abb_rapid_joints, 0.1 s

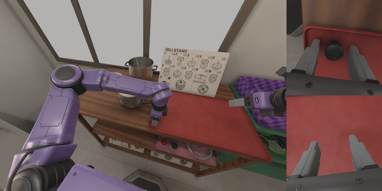R joints 128 79 80 123 63 95 5, 490 -288 980, 57 12 -82, 20 -98 0, 54. L joints 112 27 74 110 79 93 138, 420 37 809, 0 0 -100, 100 -3 0, 52. Torso joints 567. Base. Head 17 45. Camera 128 24 1285, 68 21 -71, 29 -96 0
T_ROB_R: MoveAbsJ [128.2,78.6,80.3,123.0,63.2,95.4,5.4], vmax, fine, tool0;
T_ROB_R: g_MoveTo 53.5;
T_ROB_L: MoveAbsJ [112.4,27.2,73.6,109.9,79.0,93.4,138.1], vmax, fine, tool0;
T_ROB_L: g_MoveTo 51.6;
Set_torso [566.8];
Set_base [0.0,0.0,0.0];
Set_head [17.0,45.0];

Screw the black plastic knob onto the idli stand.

T_ROB_L: MoveAbsJ [112.4,27.2,73.6,109.8,79.0,93.4,138.1], vmax, fine, tool0;
T_ROB_L: g_MoveTo 11.6;
